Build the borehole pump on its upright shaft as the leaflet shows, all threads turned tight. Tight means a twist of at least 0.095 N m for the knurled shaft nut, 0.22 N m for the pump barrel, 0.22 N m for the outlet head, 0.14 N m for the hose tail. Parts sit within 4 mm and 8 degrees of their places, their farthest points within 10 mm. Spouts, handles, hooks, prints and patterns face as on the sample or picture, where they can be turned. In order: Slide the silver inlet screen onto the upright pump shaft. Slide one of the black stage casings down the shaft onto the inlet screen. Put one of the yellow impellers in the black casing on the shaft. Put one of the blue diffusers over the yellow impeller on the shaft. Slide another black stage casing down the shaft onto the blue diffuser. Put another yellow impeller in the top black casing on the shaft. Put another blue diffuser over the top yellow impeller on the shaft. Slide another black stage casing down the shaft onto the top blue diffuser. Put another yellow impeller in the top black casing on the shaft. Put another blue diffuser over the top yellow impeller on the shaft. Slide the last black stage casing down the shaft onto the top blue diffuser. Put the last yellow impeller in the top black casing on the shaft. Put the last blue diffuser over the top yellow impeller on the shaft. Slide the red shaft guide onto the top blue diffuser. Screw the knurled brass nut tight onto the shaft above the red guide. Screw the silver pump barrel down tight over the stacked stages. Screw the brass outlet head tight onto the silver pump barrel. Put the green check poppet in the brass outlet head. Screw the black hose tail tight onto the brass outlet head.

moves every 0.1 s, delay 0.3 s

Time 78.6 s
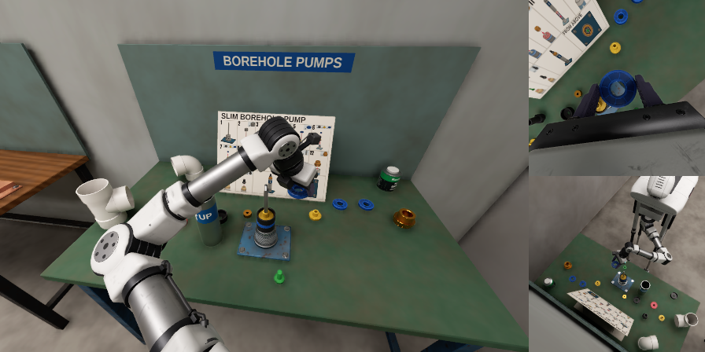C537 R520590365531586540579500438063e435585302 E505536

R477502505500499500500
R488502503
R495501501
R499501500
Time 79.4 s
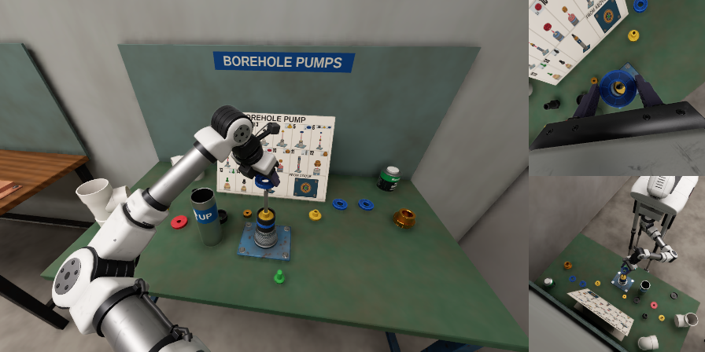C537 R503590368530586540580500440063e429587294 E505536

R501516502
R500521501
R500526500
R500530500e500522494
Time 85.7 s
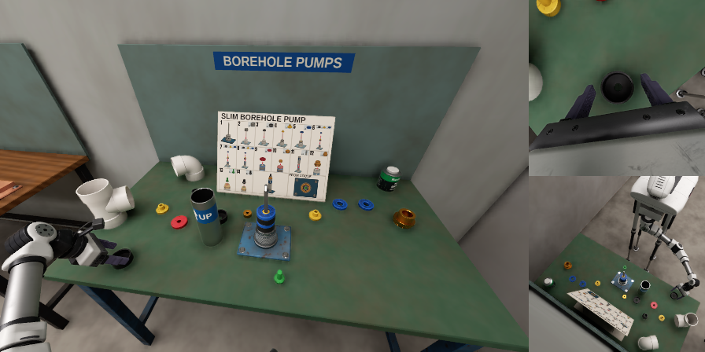C537 R382652345530587540580500440081e420611251 E505536

R500512501
R500507500
hold
hold
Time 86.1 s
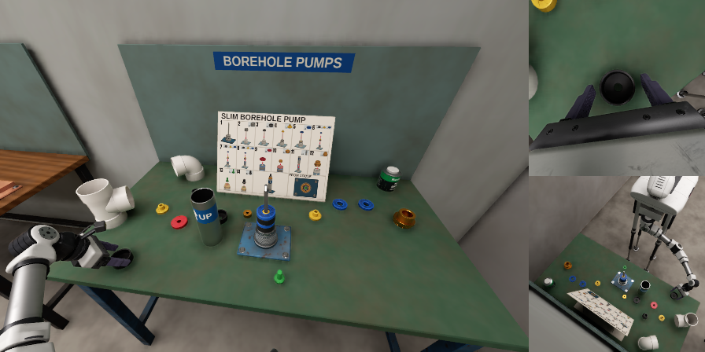C537 R381657346530587540580500440081e421612252 E505536

R500500500500500500474
hold
hold
hold
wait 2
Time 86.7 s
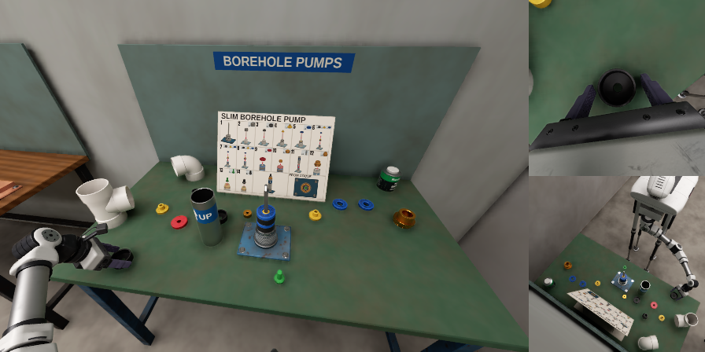C537 R381658345530587540580500440080e421613252 E505536

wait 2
R500499500500500500492
R500494500
R502486500
R510476500
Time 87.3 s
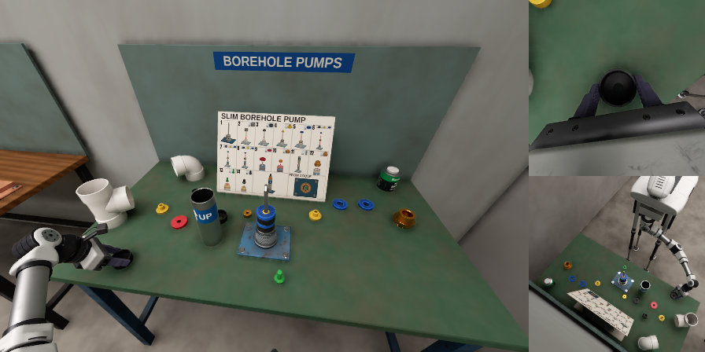C537 R381658345530587540580500440062e421613252 E505536

R521470501
R533469501
R542471502
R545473502
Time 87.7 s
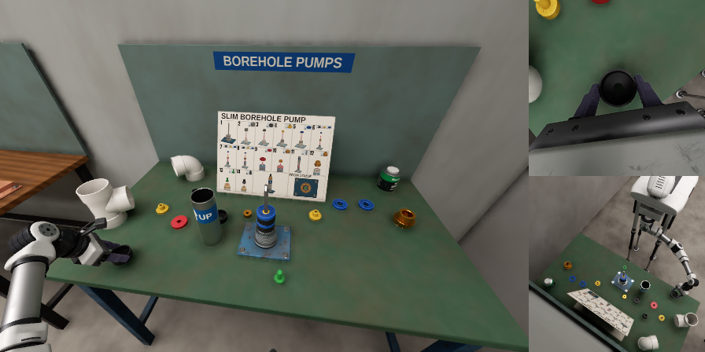C537 R388647346529587540580501440061e420611249 E505536

R546474501e502505492
R546474501
R546474502
R545474502500500499500
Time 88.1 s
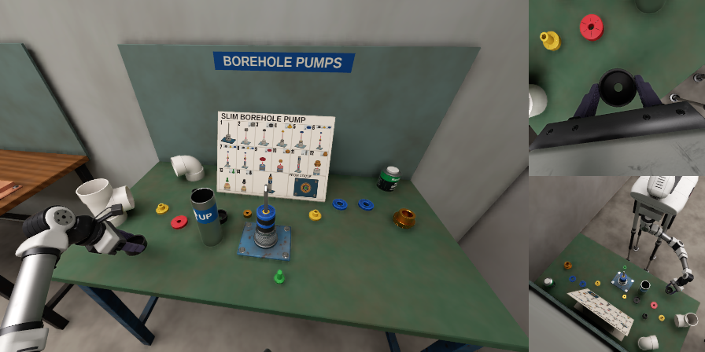C537 R407635347529587540580501440061e420612244 E505536

R545473502
R546473502
R546473502
R545473502
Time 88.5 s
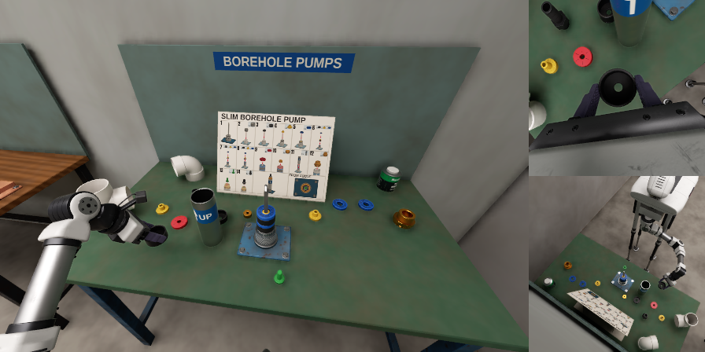C537 R427623348529587540580500441061e420611243 E505536

R545473502
R545474502
R546474501
R546473501
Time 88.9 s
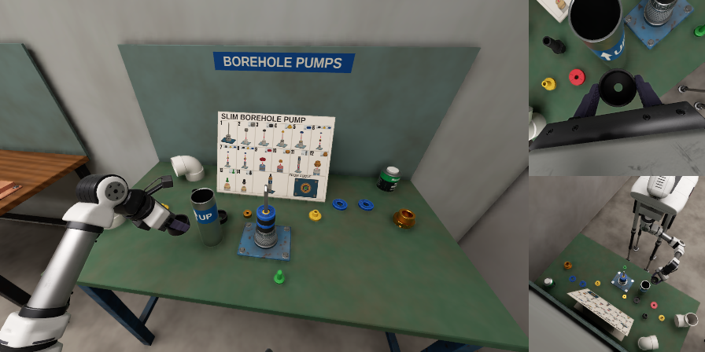C537 R444613349529587540580500441061e418606247 E505536

R545473503
R545473506
R544473510
R541474516
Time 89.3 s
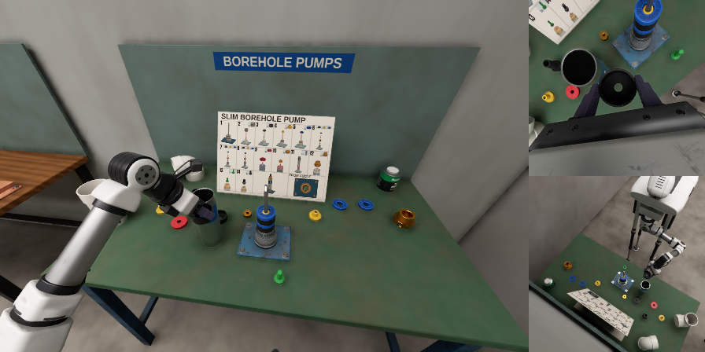C537 R464601350529587540580500441061e417598256 E505536

R538476524
R539480528e514478545
R540485528
R540492523
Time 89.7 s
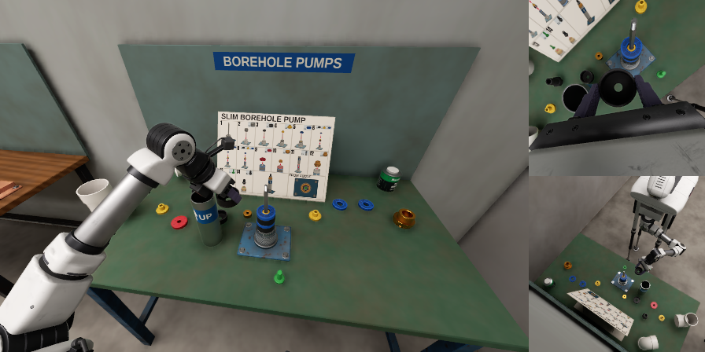C537 R481590357530587540580500441061e419586272 E505536

R539499516
R530502509
R518503504
R508502501
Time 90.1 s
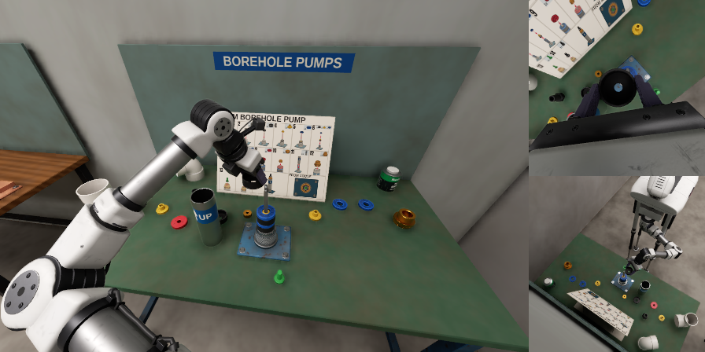C537 R499586367529587540580500441061e426579288 E505536

hold
hold
hold
hold
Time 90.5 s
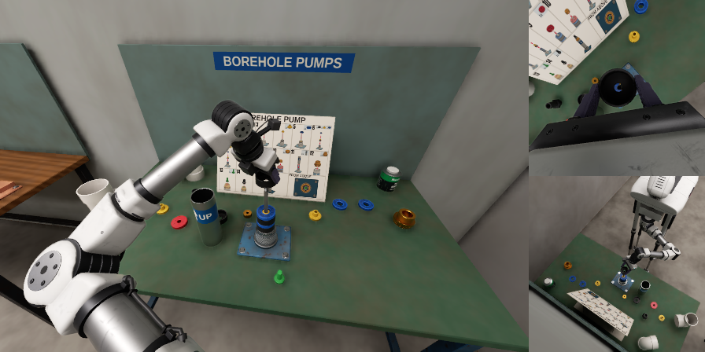C537 R503587369530587540580500441061e427578291 E505536

hold
R499500500
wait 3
R500505499
R500510499
R500514499
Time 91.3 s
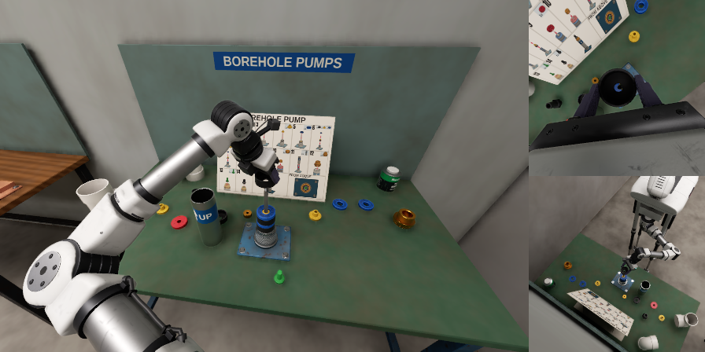C537 R503587369530587540580500441061e427578291 E505536

R501516500
R501518500
R500519500
R500524500
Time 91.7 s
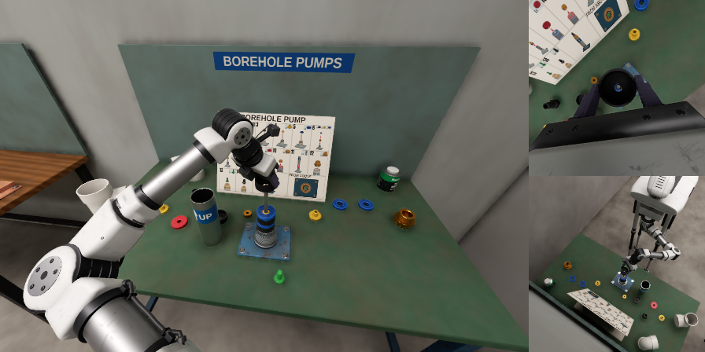C537 R503593368530587540580500441061e427581290 E505536

R500528500
R500532500
R500532500
R500528500
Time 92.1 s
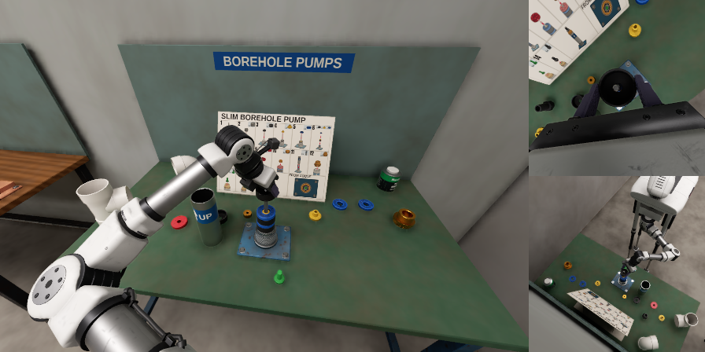C537 R504603368530587540580500441061e426587288 E505536

R500523500
R500516500
R499510500
R500505500
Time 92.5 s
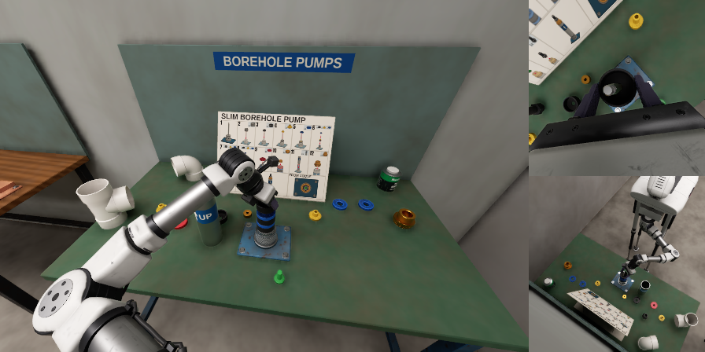C537 R504616368530587540580500440061e425595285 E505536

hold
hold
R500501500500500500519
hold
